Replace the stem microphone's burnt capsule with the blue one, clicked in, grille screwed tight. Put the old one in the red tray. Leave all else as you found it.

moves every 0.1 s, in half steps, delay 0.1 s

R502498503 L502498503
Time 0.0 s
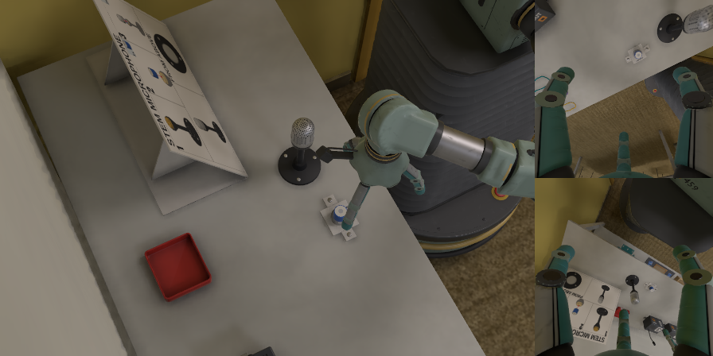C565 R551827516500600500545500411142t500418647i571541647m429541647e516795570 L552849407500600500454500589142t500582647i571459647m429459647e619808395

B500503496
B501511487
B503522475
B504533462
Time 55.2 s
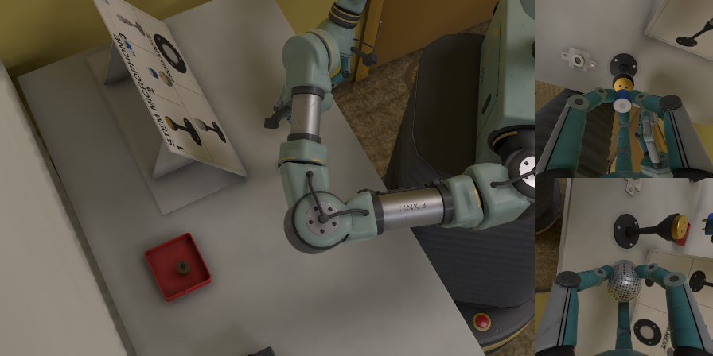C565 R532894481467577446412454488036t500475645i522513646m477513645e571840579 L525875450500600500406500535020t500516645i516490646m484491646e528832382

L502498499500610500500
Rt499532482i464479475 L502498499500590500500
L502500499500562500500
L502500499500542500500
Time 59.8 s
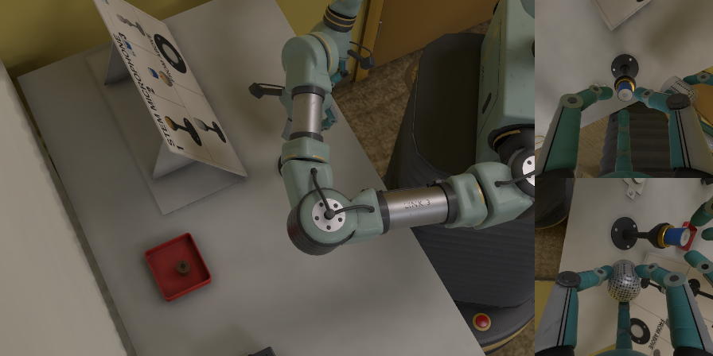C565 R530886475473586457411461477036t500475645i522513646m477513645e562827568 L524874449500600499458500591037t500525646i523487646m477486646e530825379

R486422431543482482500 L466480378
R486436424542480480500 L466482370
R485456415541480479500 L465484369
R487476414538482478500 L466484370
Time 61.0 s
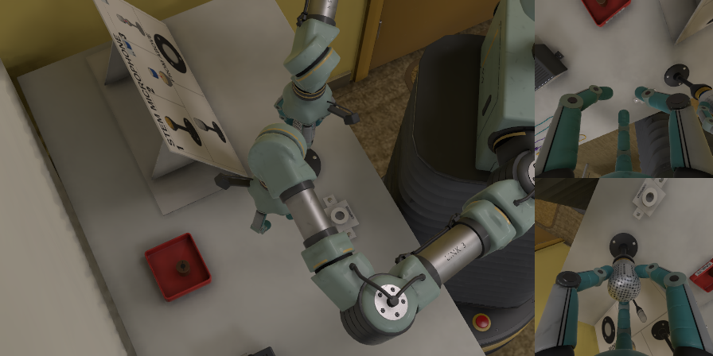C565 R525878450500600500413500450036t500475645i522513646m477513645e547806516 L511867401500600500458500591038t500527647i523487646m477487647e550821345

R503516500500528500500
R503512500500522500500
Rt499531482i464480475m538476470
hold
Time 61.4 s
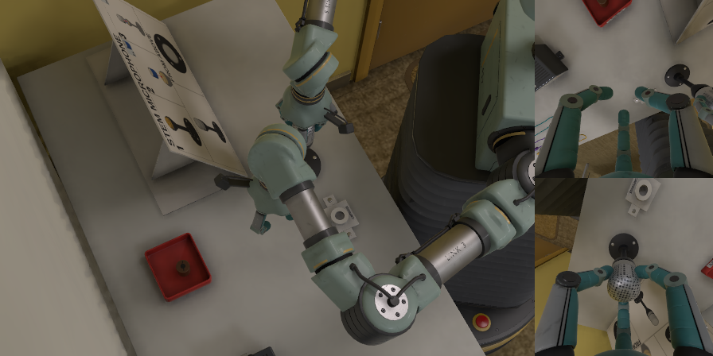C565 R525882450500600500407500464036t500475645i522513646m477513645e547808516 L511867401500600500458500591038t500527647i523487646m477487647e550821344

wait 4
L502498503
hold
hold
L502496503
hold
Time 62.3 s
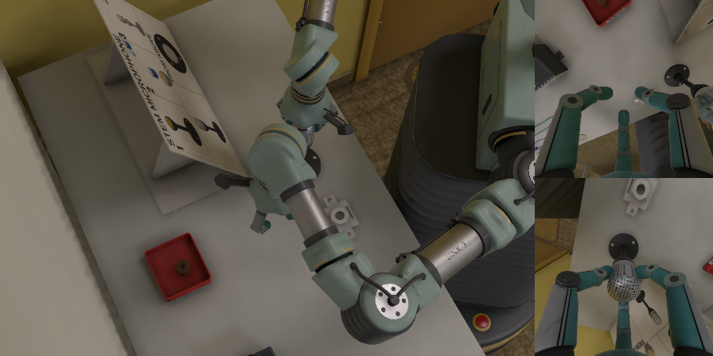C565 R525882450500600500406499466036t500475645i522513646m477513645e547808516 L511867401500600500458500591038t500527647i523487646m477487647e550821345

hold
R504504499500544500500
R504504499500588500500
R504504499499624498500 L501498502
R504504499499636498500
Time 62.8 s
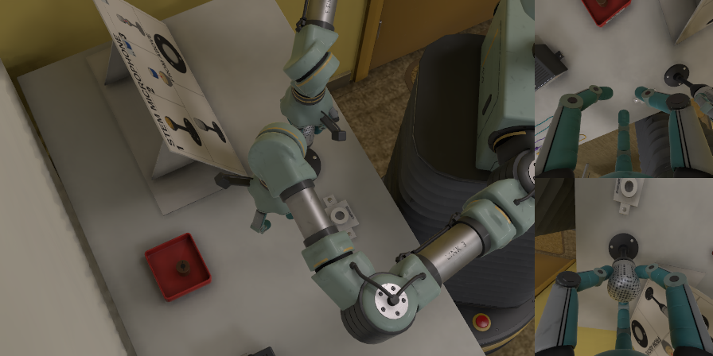C565 R525882450499600500400499493036t500475645i522513646m477513645e546808516 L511867402500600500458500591038t500527647i523487646m477487647e550821345

R503504500499640498500
R504504499499642498500t499531482i465479475m538477470
R504504499499642498500t499531482
R506504501499642498500t499531482
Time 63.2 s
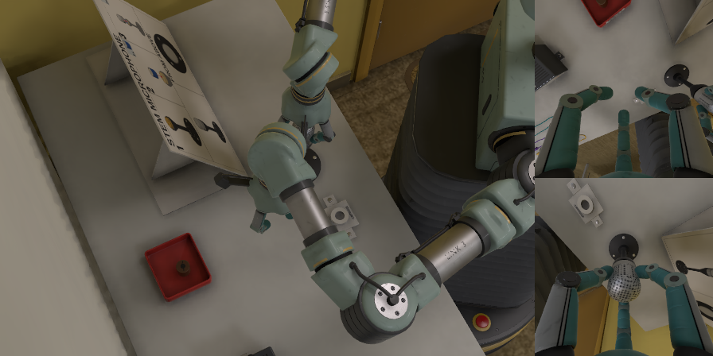C565 R525882450500600500424500566036t500475645i522513646m477514645e546809516 L511867402500600500458500591038t500527647i523487646m477487647e549821345

R506504501500642500500t499531482m538476470
R506504501500642500500t499531482
R504504499499642498500t499531483
R506504501499642498500t499531482m538475469
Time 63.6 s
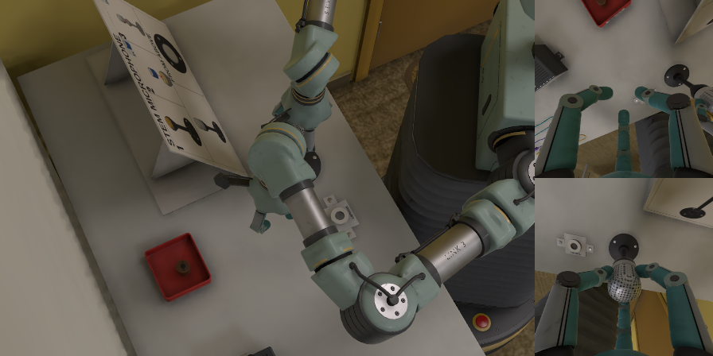C565 R525882450499600500494500600036t500475645i523513646m478514645e546810516 L511867402500600500458500591038t500527647i523487646m477487647e549821345

R506504501499642498500t499531483
R506504501499642498500t499531482i463481475
R506504501499642498500t499531482m538474468
R506504501499642498500
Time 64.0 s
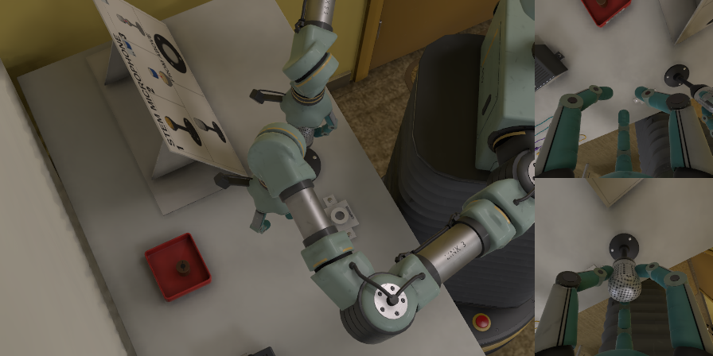C565 R525882450500600500568500574036t500475645i523513646m479514645e545811516 L511867402500600500458500591038t500527647i523487646m477487647e549821345

R506504501499640498500t499531483
R506504501500640500500e492528503
R506504498500642500500
R506504498500642500500
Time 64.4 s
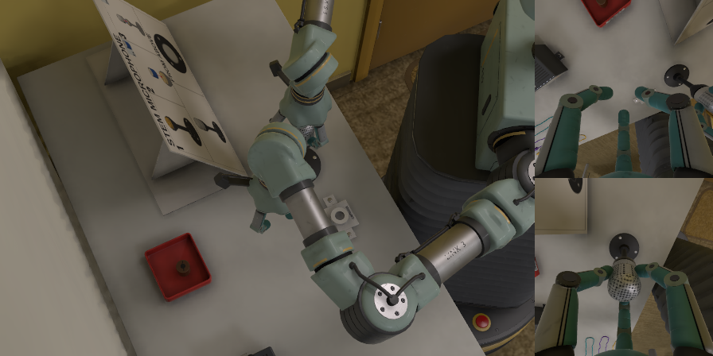C565 R525882450500600500600500504036t500475645i523512646m478514645e545813517 L511867402500600500458500591038t500527647i523487646m477487647e549821345

R506504498497642500500
R504504499497642500500
R504504499497642500500
R504504499499642498500
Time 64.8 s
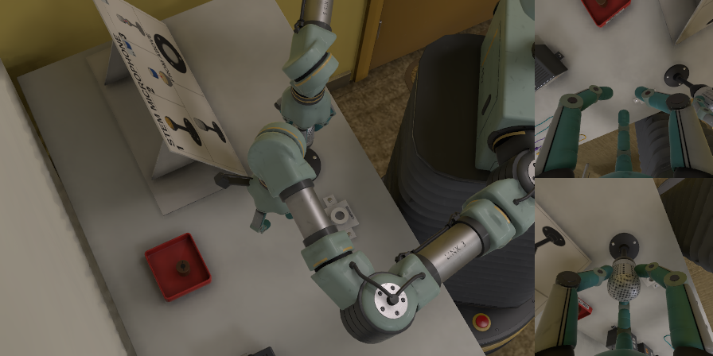C565 R525882450500600500572500431036t500474645i523512646m478513645e544817518 L511867402500600500458500591038t500527647i523487646m477487647e550821345

R506504498500642500500t499532482i463482476m537475469
R506504498500638500500t499525488i471486484m530480479
R504504499500618500500t500509497i489495496m512492495
R504504499499588498500t500499500i501500500m500501500
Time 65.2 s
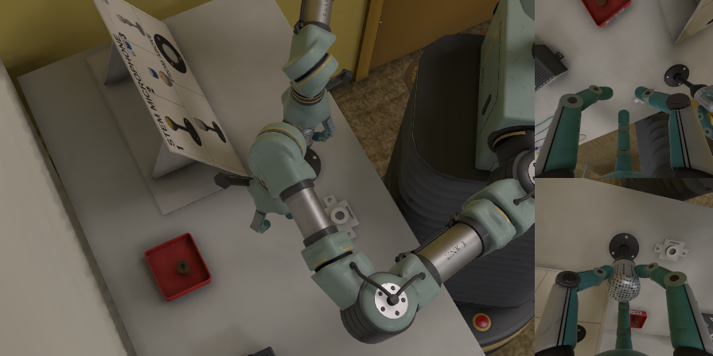C565 R525882450500600500502500400036t500474645i522512646m478513645e543820518 L511867402500600500458500591038t500527647i523487646m477487647e550821345

R504504499499536498500t500498500i502501500m499501500
R506504501500484500500t500498500i503502500m498502500
R504502502498428501500t500497500i504502500m498502500
R504498502498388501500i503502500
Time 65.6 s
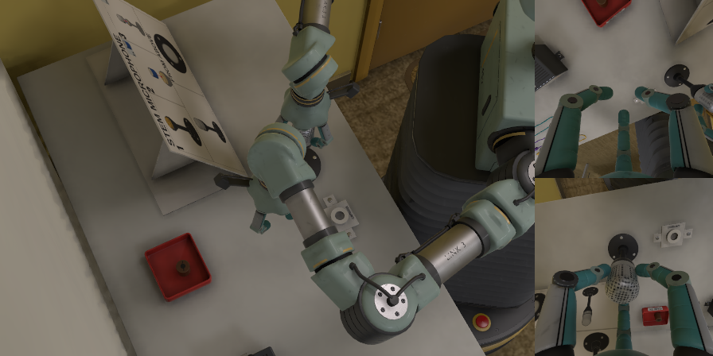C565 R525883450500600500484500401043t500470646i525513646m475515646e543822518 L511867401500600500458500591038t500527647i523487646m477487647e550821345

R502496503498366501500
R501496502500356500500
R501496502501354502500i501501500m499500500
R503498500500354500500t500499500i502502500m498501500
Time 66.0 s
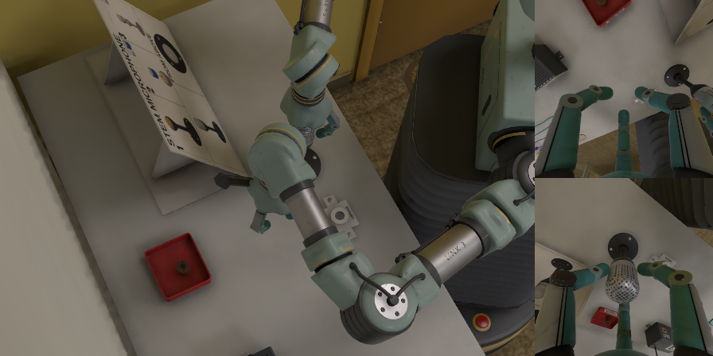C565 R525883450500600500555500416047t500468646i527515646m474516646e543819518 L511867402500600500458500591038t500527647i523487646m477487647e550821345

R503498500500354500500i502502501m498501501
R504496502500354500500t500498501m498501501
R502496503500352500500
R502496503498352501500m499500500
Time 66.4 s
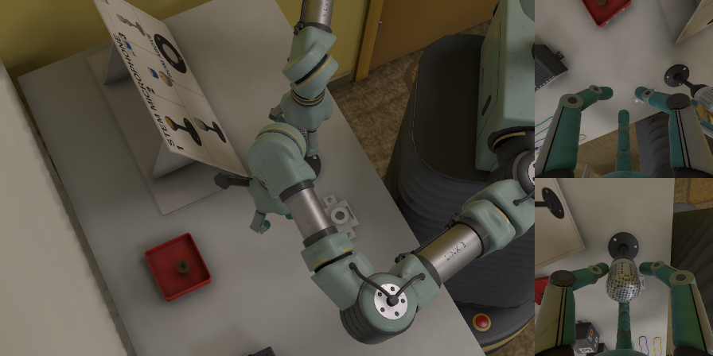C565 R525883449500600500599500484051t500467646i529517647m472517647e544815517 L511867402500600500458500591038t500527647i523487646m477487647e549821345

R503496500498352501500
R504498502498354501500
R504498502501354502500
R502496503501354502500
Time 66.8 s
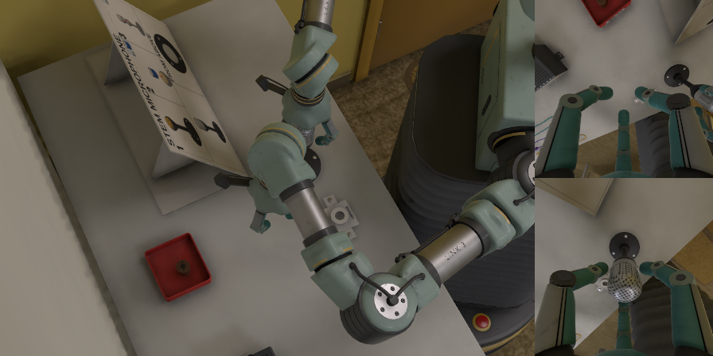C565 R525882450500600500578500562052t500466647i530517647m471517646e545813517 L511867402500600500458500591038t500527647i523487646m477487647e549821345

R501496502500352500500
R501496502500352500500
R503498500500352500500
R503496500500354500500
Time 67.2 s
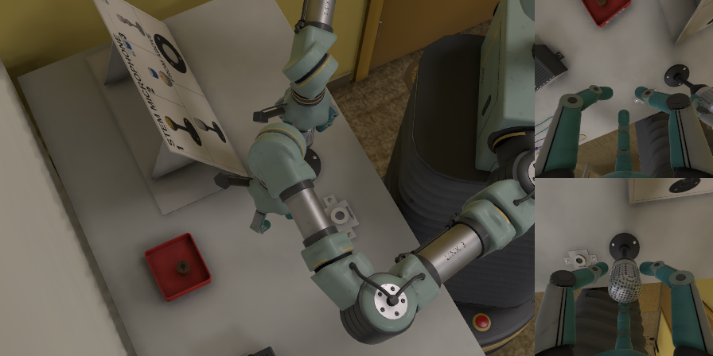C565 R525882450500600500507500600052t500466647i530517647m471517646e546811516 L511867402500600500458500591038t500527647i523487646m477487647e549821345

R504496502500354500500
R502496503500354500500
R504498502500352500500
R503498500500352500500
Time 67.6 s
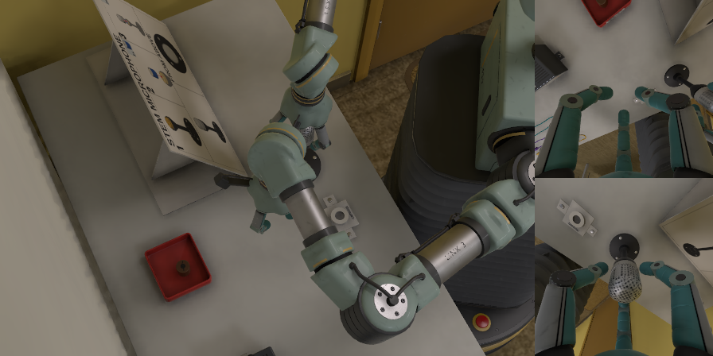C565 R525882450500600500431500572052t500466647i530517647m471517646e546809516 L511867402500600500458500591038t500527647i523487646m477487647e549821345

R503498500498352501500
R501496502498354501500t500505500i496498500m503498500
R502496503500354500500t500506500i495497500m504498500
R502496503500362500500t500506500m504498500
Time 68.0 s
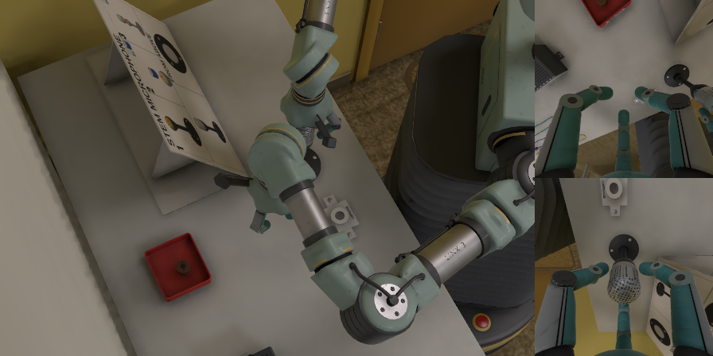C565 R525882450500600500400500497048t500468647i528516647m472516646e547808515 L511867402500600500458500591038t500527647i523487646m477487647e549821345

R503498500500398500500t500504500i495497500m504498500
R503498500t500503499i497498499m503498499
Rt500510496i488493495m512493495
Rt500513494i484491492m518491492
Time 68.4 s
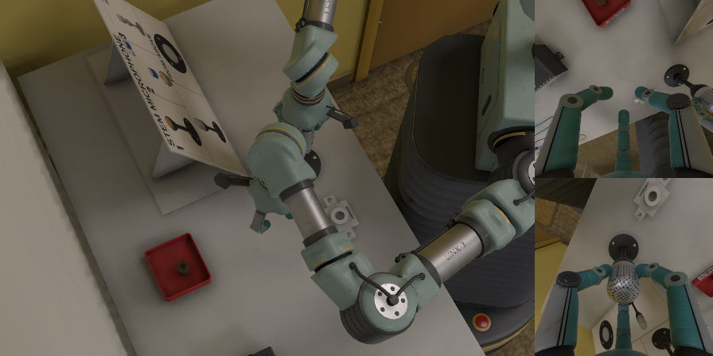C565 R525882450500600500416500446041t500473647i524514647m474514647e547807515 L511867402500600500458500591038t500527647i523487646m477487647e549821345

Rt500512496i486492494m516492494
Rt500512495i485492493m517492493
R503496500500524500500t500516493i481489490m522489490
R503496500500568500500t500517493i480488490
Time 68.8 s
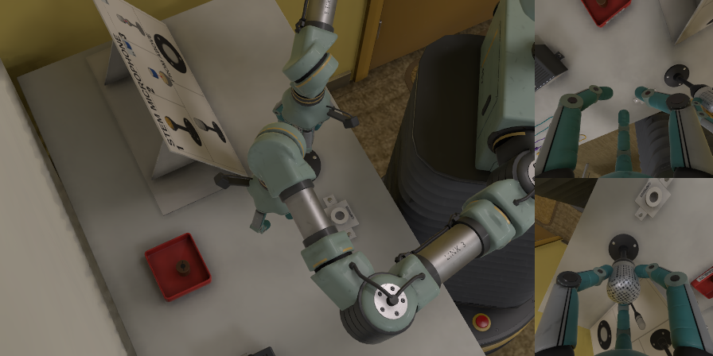C565 R525882450500600500416500446038t500474646i522513646m475514646e547807515 L511867402500600500458500591038t500527647i523487646m477487647e549821345

R503496500500610500500i480489490
R503496500500636500500m521487490
R503496500500644500500e494514502
R504496502500646500500
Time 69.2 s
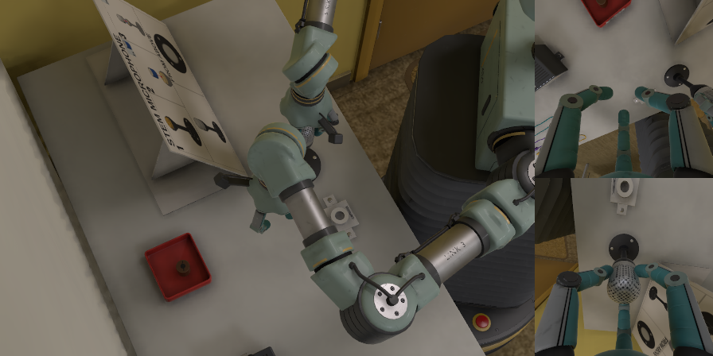C565 R525882450500600500400500502037t500474646i523512646m476515646e547808515 L511867402500600500458500591038t500527647i523487646m477487647e549821345

R504496502500648500500
R504496502500648500500t500515494i480490491m520487491
R504496502500648500500
R506496501500648500500
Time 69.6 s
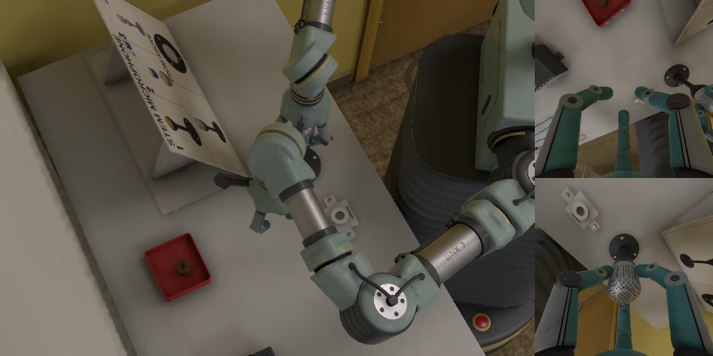C565 R525882450500600500434500575037t500475646i523513646m476515646e546809516 L511867402500600500458500591038t500527647i523487646m477487647e549821345

R506496501500648500500t500514494i481491491m518487491
R506496501500646500500t500513495m517488492
R506496501500646500500i482492492m516488492
R506496501500646500500t500512495
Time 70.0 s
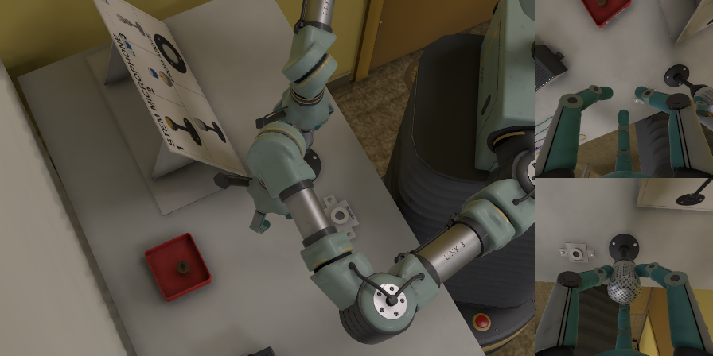C565 R525882450500600500511500599038t500475646i524513646m477515646e546810516 L511867402500600500458500591038t500527647i523487646m477487647e549821345

R507496500500648500500i482493492m515488492
R507496500500648500500
R507496500497648500500
R507496500497646500500i480493491m515487492
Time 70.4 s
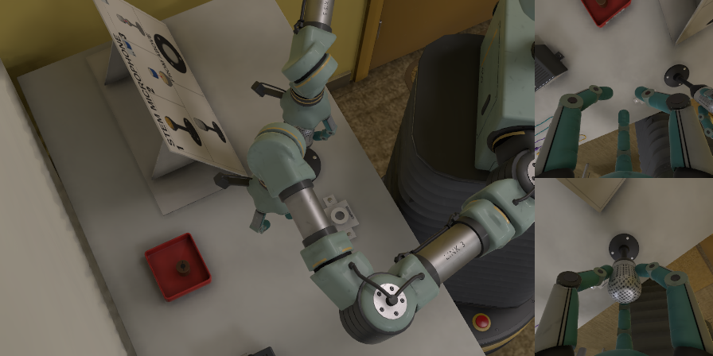C565 R525882450500600500581500559038t500474646i524512646m477515646e545812516 L511867402500600500458500591038t500527647i523487646m477487647e550821345

R507496500498646501500t500514494i479493491e492526503
R506496498500648500500t500515494m516487492
R506496498499648498500t500516493i478492490m518487491
R505496497499648498500t500517493
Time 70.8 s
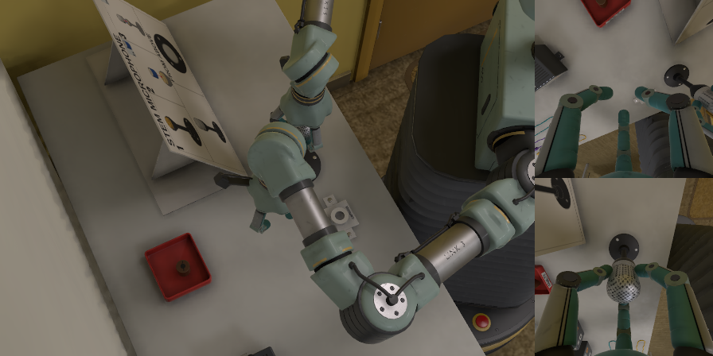C565 R525882450499600500598501480038t500474646i523512646m476513646e544815517 L511867402500600500458500591038t500527647i523487646m477487647e550821345

R503496498499646498500
R503496498500646500500
R503496498500646500500
R503496498498648501500
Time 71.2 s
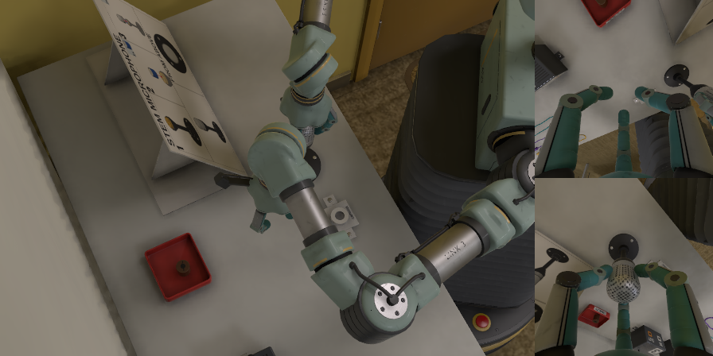C565 R525882450500600500551500414037t500473646i523512646m476513646e543818518 L511867402500600500458500591038t500527647i523487646m477487647e550821345

R503496498498634501500t500508497i489496496m510494496
R503496500498610501500t500501500i501500500m501500500
Rt500499500i502501500m499501500
R503498500500510500500t500498500i503502500m498502500
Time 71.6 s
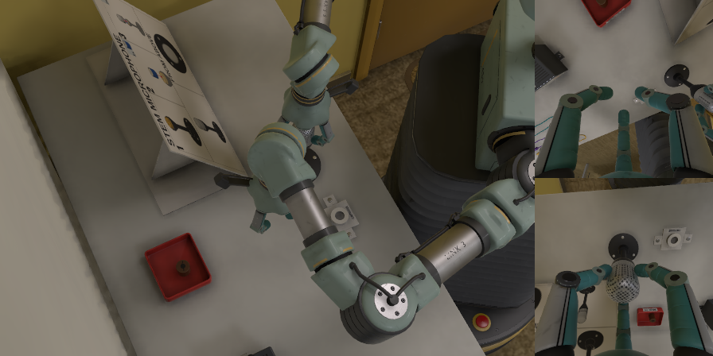C565 R525882450500600500482500402040t500472647i524512646m475514646e543821518 L511867402500600500458500591038t500527647i523487646m477487647e550821345

R503498500500454500500t500497500i503502500m497502500
R503498500500406500500t500497500i503502500m497502500
R502498503500376500500t500497499m498501500
R502498503500360500500
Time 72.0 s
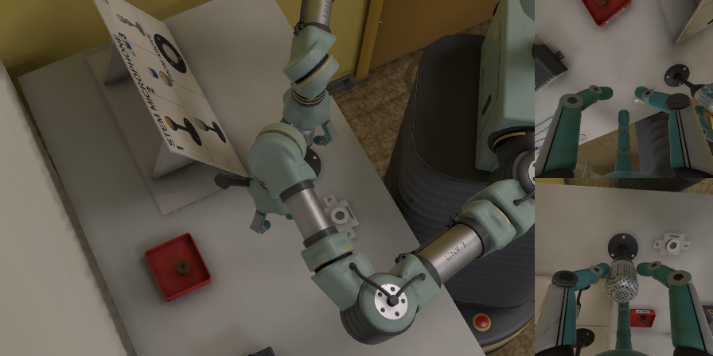C565 R525882449500600500507500400047t500468647i527514646m472516646e543821518 L511867401500600500458500591038t500527647i523487646m477487647e550821345

R502498503500354500500t500499500i501501500
R503498500500352500500i501502500
R503496500500352500500m499501500
R503496500500354500500
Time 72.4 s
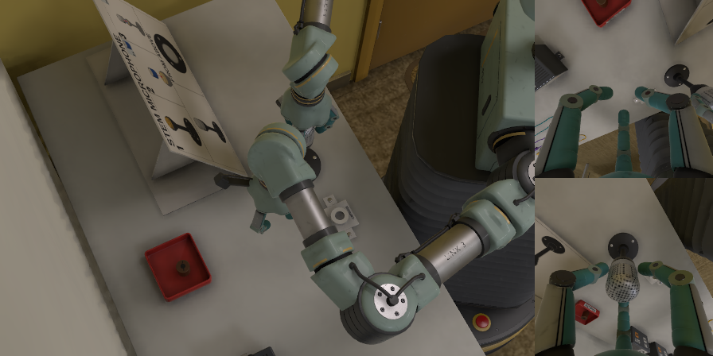C565 R525883450500600500578500437050t500467646i528516646m471516646e544817517 L511867402500600500458500591038t500527647i523487646m477487647e549821345

R504496502498354501500t500499500i501501500
R502498503498354501500
R502498503498352501500
R502498503501352502500
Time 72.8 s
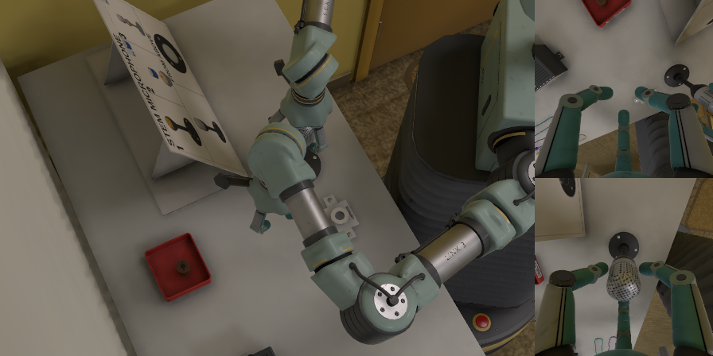C565 R525882450500600500599500515052t500466646i529517646m471517646e545814517 L511867402500600500458500591038t500527647i523487646m477487647e549821345

R503498500501352502500
R503496500500354500500
R503496500500354500500
R502498503500354500500
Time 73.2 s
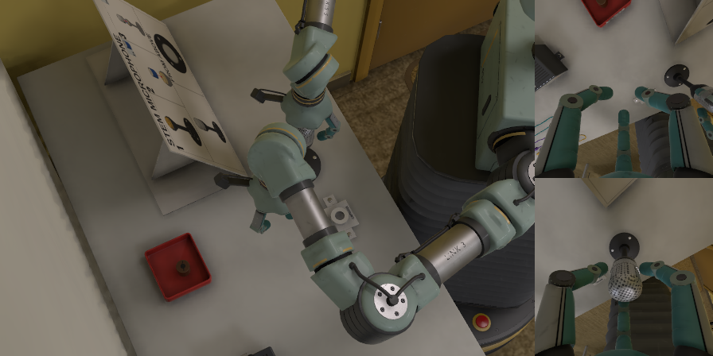C565 R525882450500600500555500583052t500466646i529517646m471517646e545812516 L511867402500600500458500591038t500527647i523487646m477487647e549821345

R502498503500352500500
R504498502500352500500
R503496500500352500500
R503498500498354501500
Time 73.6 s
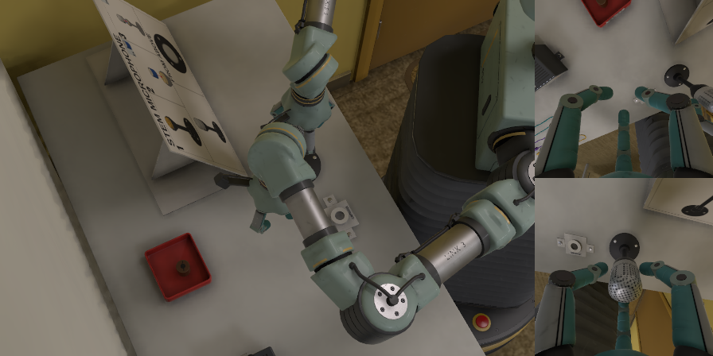C565 R525882450500600500476500597052t500466646i529517646m471517646e546810516 L511867402500600500458500591038t500527647i523487646m477487647e549821345

R503498500498354501500
R504498502500354500500
R502496503500352500500
R502496503500352500500
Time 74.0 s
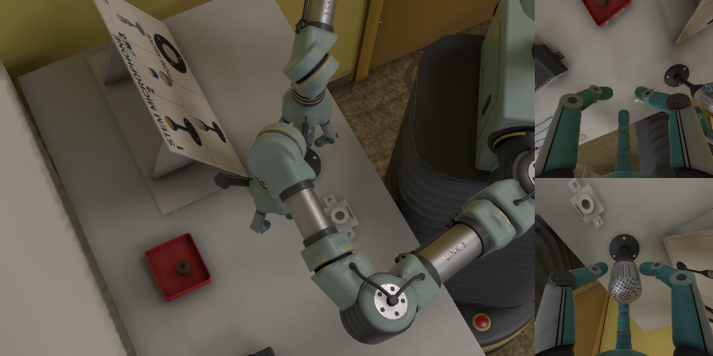C565 R525882450500600500412500548052t500466646i529517646m471517646e546809516 L511867402500600500458500591038t500527647i523487646m477487647e549821345

R501498502500354500500t500505500i497498500m504498500
R501498502500354500500
R503498500500378500500m504498500
R503498500500422500500t500505500i497498500m504498500
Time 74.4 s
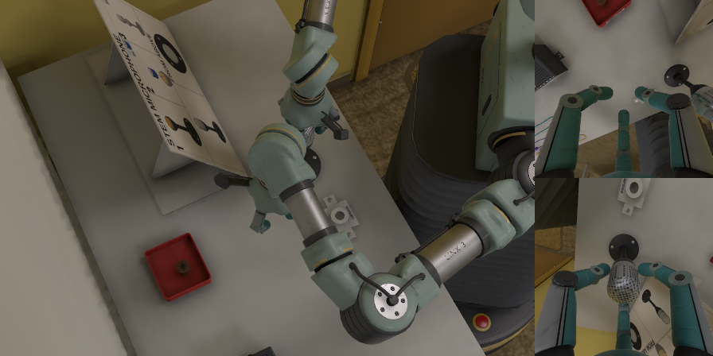C565 R525882450500600500405500467045t500470646i527515646m473515646e547808515 L511867402500600500458500591038t500527647i523487646m477487647e549821345

Ri497498500m500501500
Rt500499500i497498501
Rt500506498i494497498m508495497
Rt500517493i481489491m523487490
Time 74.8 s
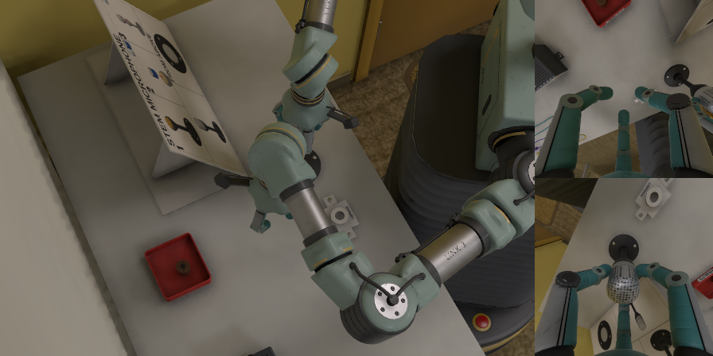C565 R525882450500600500416500446042t500471647i524513646m473516647e547807515 L511867402500600500458500591038t500527647i523487646m477487647e549821345

Rt500527487i471483481m533481480
Ri473485483m531482482
R504496502498524501500t500522490i476488486m527484485
R503494500498568501500t500520491i478489488m525484487
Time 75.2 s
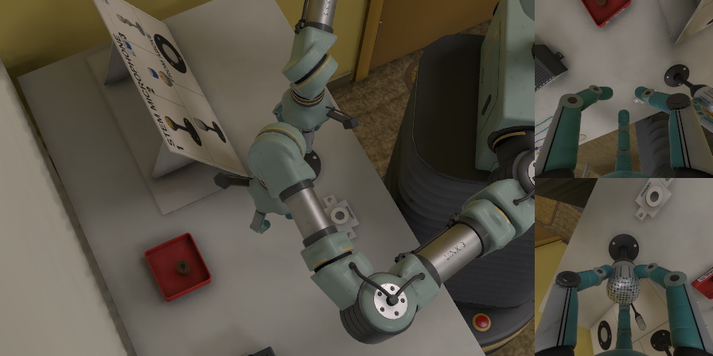C565 R525883450500600500416500446037t500474646i522512645m476515646e547807515 L511867402500600500458500591038t500527647i523487646m477487647e549821345

R503496500498610501500m524484487
R503496500500636500500t500519492i479489489
R504496502500644500500m523485487
R504496502500646500500i480489489m523485488
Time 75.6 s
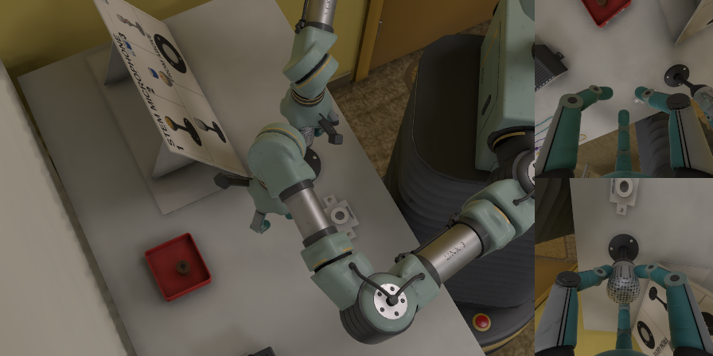C565 R525883450500600500400500502037t500474646i522512645m476515646e547808515 L511867402500600500458500591038t500527647i523487646m477487647e549821345

R504496502500646500500t500518492e495516503
R504496502500648500500i480489490
R504496502500648500500t500517493m522485489
R506496501500648500500
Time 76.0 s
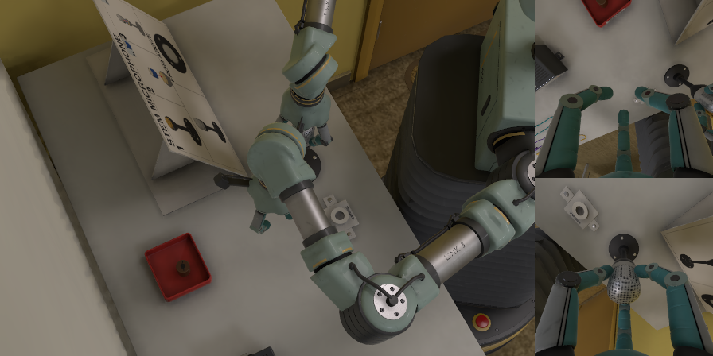C565 R525883450500600500434500575037t500474646i522512645m476515646e546809516 L511867402500600500458500591038t500527647i523487646m477487647e550821345

R507496503500648500500
R507496503498648501500
R507496500498648501500t500516493i480490490m520484489
R507496500499646498500
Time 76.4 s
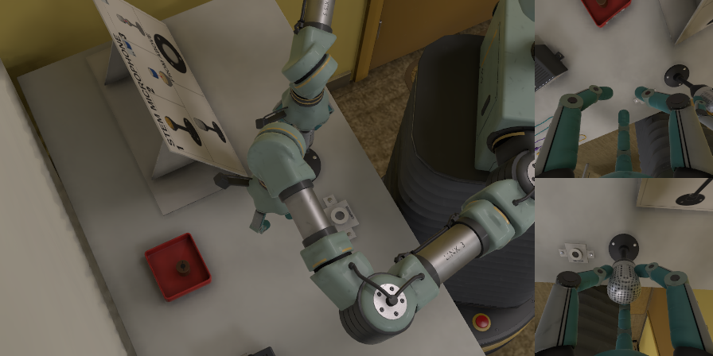C565 R525883450500600500511500599037t500474646i523512646m477515646e546811516 L511867402500600500458500591038t500527647i523487646m477487647e550821345

R507496500499646498500i481491491m519485490
R507496500499646498500i480491490
R507496500500648500500m518485490
R507496500500648500500
